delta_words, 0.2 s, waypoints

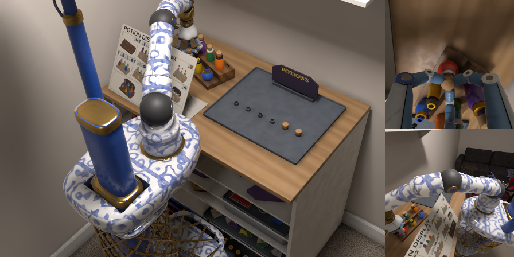R -109 1332 1808, 0 100 2, 85 -1 53, 19, tips 0 -19 131, 13 8 131, -15 9 132. Base. Camera 1409, -5 71 70, 100 7 0

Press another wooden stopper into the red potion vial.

R down 15 tipaway 0 close 16t500512493i483492487m519490485 B500500500
